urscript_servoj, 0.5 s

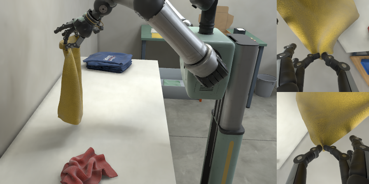R joints 137 36 -108 103 -72 1 112, 649 -172 1285, 67 3 -74, 51 71 49, 0, tips 0 -10 144, 23 78 145, 0 8 145, -23 77 145. L joints 136 17 -107 94 -70 3 126, 653 37 1289, 67 -6 -74, -53 66 -53, 1, tips 0 5 144, 23 -78 145, 0 -13 145, -23 -78 145. Torso joints 758. Base. Camera 344 1246 1625, -1 -91 -41, -100 -1 5
servoj([2.3850, 0.6302, -1.8915, 1.8031, -1.2596, 0.0104, 1.9479]) # right
rq_move(255) # right
set_thumb([0.000, -0.010, 0.144]) # right
set_index([0.023, 0.078, 0.145]) # right
set_middle([0.000, 0.008, 0.145]) # right
set_ring([-0.023, 0.077, 0.145]) # right
servoj([2.3701, 0.2983, -1.8682, 1.6442, -1.2300, 0.0469, 2.1916]) # left
rq_move(254) # left
set_thumb([0.000, 0.005, 0.144]) # left
set_index([0.023, -0.078, 0.145]) # left
set_middle([0.000, -0.013, 0.145]) # left
set_ring([-0.023, -0.078, 0.145]) # left
set_torso([0.758])
set_base([0.000, 0.000, 0.0000])

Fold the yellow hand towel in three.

servoj([2.3698, 0.6438, -1.8754, 1.7950, -1.2587, 0.0135, 2.0256]) # right
set_thumb([0.000, 0.015, 0.130]) # right
set_middle([0.000, -0.027, 0.122]) # right
set_ring([-0.023, 0.078, 0.145]) # right
servoj([2.3586, 0.3029, -1.8556, 1.6364, -1.2372, 0.0418, 2.2563]) # left
rq_move(255) # left
set_thumb([0.000, -0.019, 0.129]) # left
set_middle([0.000, 0.022, 0.123]) # left
set_ring([-0.023, -0.077, 0.146]) # left
set_base([0.000, 0.000, 0.0001])
